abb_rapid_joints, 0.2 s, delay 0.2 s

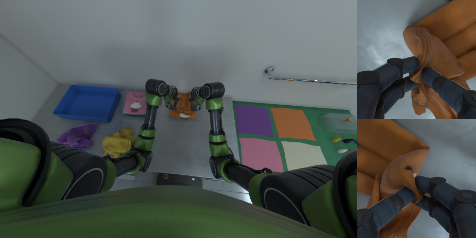R joints -15 12 116 19 -89 165, 524 -52 139, -3 9 -100, -78 -62 -3, 0, tips 0 -9 145, 12 5 147, -12 3 147. L joints -11 11 116 22 -90 161, 525 78 133, -3 -9 -100, 77 -64 3, 0, tips 0 13 145, 12 -5 147, -12 -3 147. Torso joints 598. Base. Head 5 62. Camera 98 6 784, 46 4 -88, 9 -100 0
T_ROB_R: MoveAbsJ [-15.1,11.7,116.1,18.8,-89.5,164.9], vmax, fine, tool0;
T_ROB_R: g_MoveTo 0.0;
T_ROB_R: Set_thumb [0.0,-9.2,145.0];
T_ROB_R: Set_index [11.5,4.7,146.7];
T_ROB_R: Set_middle [-11.5,3.0,147.1];
T_ROB_L: MoveAbsJ [-11.3,10.6,116.5,22.0,-90.1,160.9], vmax, fine, tool0;
T_ROB_L: g_MoveTo 0.0;
T_ROB_L: Set_thumb [0.0,12.7,145.4];
T_ROB_L: Set_index [11.5,-5.0,147.0];
T_ROB_L: Set_middle [-11.5,-2.8,147.4];
Set_torso [597.6];
Set_base [0.0,0.0,0.0];
Set_head [5.1,62.0];

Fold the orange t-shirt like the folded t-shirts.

T_ROB_R: MoveAbsJ [-19.3,-0.9,131.5,16.9,-87.0,163.7], vmax, fine, tool0;
T_ROB_R: Set_thumb [0.0,7.5,136.6];
T_ROB_R: Set_index [11.5,-8.7,139.8];
T_ROB_R: Set_middle [-11.5,-11.5,139.8];
T_ROB_L: MoveAbsJ [-13.7,-1.8,131.2,21.4,-87.6,158.2], vmax, fine, tool0;
T_ROB_L: Set_thumb [0.0,-4.5,137.7];
T_ROB_L: Set_index [11.5,7.8,140.7];
T_ROB_L: Set_middle [-11.5,12.2,139.9];
Set_base [0.2,0.0,0.0];
